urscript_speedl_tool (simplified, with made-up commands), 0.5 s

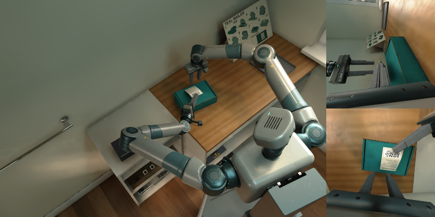R 89 1292 1052, -4 99 10, -91 0 -41, 40. L 90 1325 945, 36 13 92, 8 98 -17, 0. Base. Camera 1455, -7 84 55, 100 9 0

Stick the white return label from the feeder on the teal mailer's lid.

right: speedl(in_tool([0.017, 0.003, 0.129, -0.02, -0.01, -0.02]), a=5)
right: rq_move(175)
left: speedl(in_tool([0.010, 0.050, 0.027, 0.00, 0.00, 0.00]), a=5)
left: rq_move(255)
set_base([0.000, 0.000, 0.000])
